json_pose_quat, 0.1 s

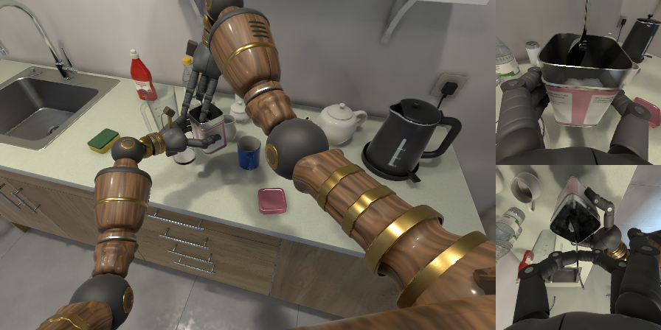R 739 21 289, 9 32 -94, -96 26 0, 0, tips 0 -10 129, 23 80 145, 0 5 131, -23 87 141. L 742 23 168, 50 -84 -22, -86 -52 1, 74, tips 0 49 145, 23 -43 146, 0 -43 146, -23 -43 146. Camera 129 -11 679, 66 -10 -75, -15 -99 0
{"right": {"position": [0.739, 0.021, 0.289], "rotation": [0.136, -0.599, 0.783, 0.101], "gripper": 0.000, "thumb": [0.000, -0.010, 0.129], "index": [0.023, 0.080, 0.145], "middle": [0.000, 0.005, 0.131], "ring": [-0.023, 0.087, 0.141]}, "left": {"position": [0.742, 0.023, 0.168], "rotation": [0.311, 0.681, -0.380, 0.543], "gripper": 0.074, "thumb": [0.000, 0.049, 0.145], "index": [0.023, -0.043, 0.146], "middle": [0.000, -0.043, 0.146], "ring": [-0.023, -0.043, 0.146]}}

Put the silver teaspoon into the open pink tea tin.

{"right": {"position": [0.738, 0.021, 0.255], "rotation": [0.135, -0.599, 0.783, 0.100], "thumb": [0.000, -0.006, 0.126], "index": [0.023, 0.079, 0.145], "middle": [0.000, -0.001, 0.128]}, "left": {"position": [0.742, 0.023, 0.169], "gripper": 0.060, "thumb": [0.000, 0.015, 0.139], "index": [0.023, -0.023, 0.144], "middle": [0.000, -0.023, 0.144], "ring": [-0.023, -0.023, 0.144]}}
